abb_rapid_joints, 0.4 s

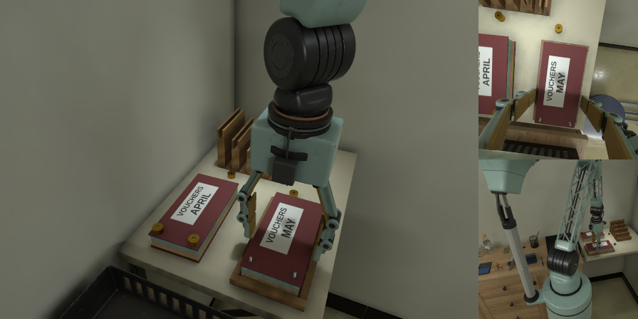R joints 36 38 129 1 12 53, 504 -340 63, 0 0 -100, -100 0 0, 120. Torso joints 143. Camera 423 61 510, 33 -76 -57, -92 -40 1
MoveAbsJ [35.8,38.5,129.3,1.1,12.1,52.9], vmax, fine, tool0;
g_MoveTo 119.5;
Set_torso [142.6];

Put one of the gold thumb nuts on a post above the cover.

MoveAbsJ [35.8,38.1,129.4,1.0,12.4,52.9], vmax, fine, tool0;
g_MoveTo 122.3;
